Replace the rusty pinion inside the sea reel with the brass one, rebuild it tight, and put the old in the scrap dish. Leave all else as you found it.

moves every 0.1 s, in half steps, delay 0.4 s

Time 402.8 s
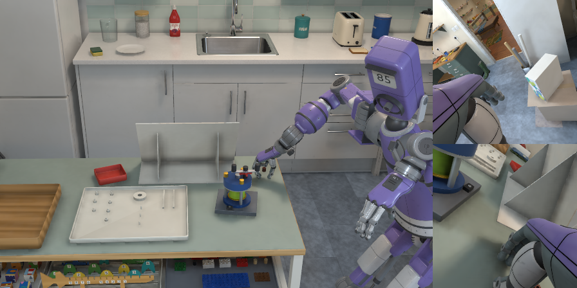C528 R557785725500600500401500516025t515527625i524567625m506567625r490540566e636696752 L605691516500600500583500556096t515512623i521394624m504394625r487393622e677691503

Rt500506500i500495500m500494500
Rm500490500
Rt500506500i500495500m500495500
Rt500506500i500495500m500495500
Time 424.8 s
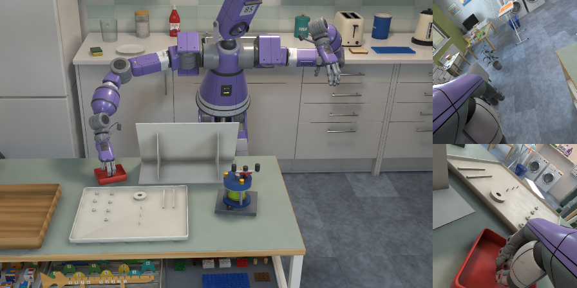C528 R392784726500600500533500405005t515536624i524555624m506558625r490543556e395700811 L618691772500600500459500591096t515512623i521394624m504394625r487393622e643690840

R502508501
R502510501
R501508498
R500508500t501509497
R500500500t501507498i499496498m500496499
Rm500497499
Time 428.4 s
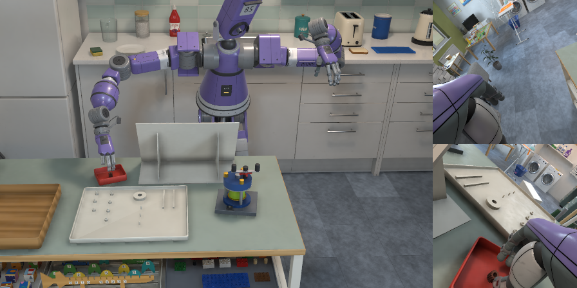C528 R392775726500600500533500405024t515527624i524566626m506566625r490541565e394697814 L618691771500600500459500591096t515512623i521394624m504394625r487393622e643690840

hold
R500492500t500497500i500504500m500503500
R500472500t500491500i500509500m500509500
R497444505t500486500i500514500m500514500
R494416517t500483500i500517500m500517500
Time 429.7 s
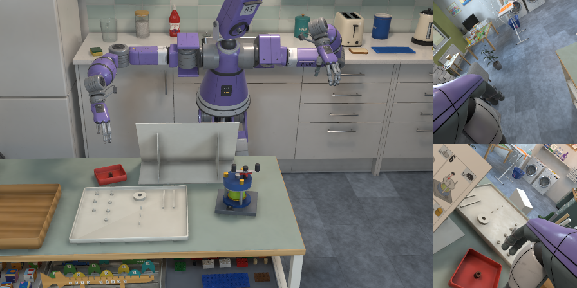C528 R388743737499600500533500405072t515503625i524591626m506590625r490541565e391689830 L618691771500600500459500591096t515512623i521394624m504394625r487393622e643690840

hold
hold
hold
hold
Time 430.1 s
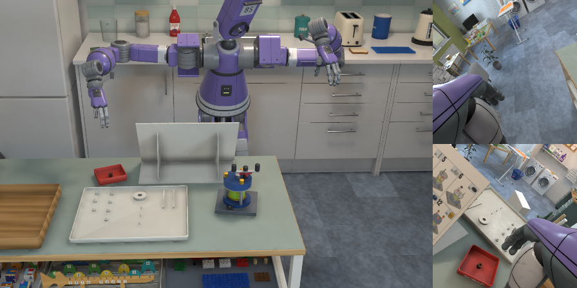C528 R385733747500600500533500405073t514503625i524591626m506591625r490541565e391687841 L618691772500600500459500591096t515512623i521394624m504394625r487393622e643690840

hold
hold
hold
hold
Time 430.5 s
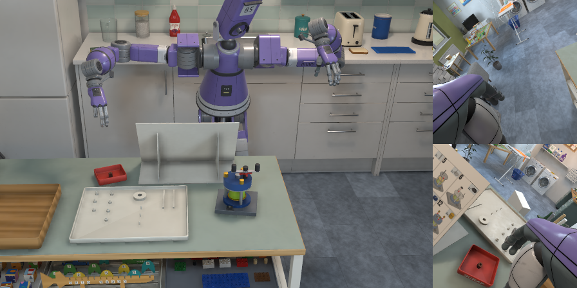C528 R384732748500600500533500405073t514503625i524591626m506591625r490541565e391687841 L618691771500600500459500591096t515512623i521394624m504394625r487393622e643690840

hold
hold
hold
hold
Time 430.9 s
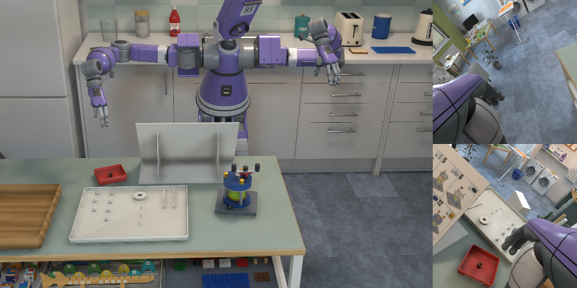C528 R384732748500600500533500405073t514503625i524591626m506591625r490541565e391687841 L618691771500600500459500591096t515512623i521394624m504394625r487393622e643690840

hold
hold
hold
hold
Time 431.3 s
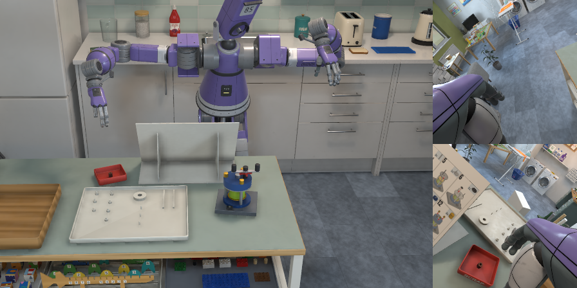C528 R384732748500600500533500405073t514503625i524591626m506591625r490541565e391687841 L618691771500600500459500591096t515512623i521394624m504394625r487393622e643690840

done
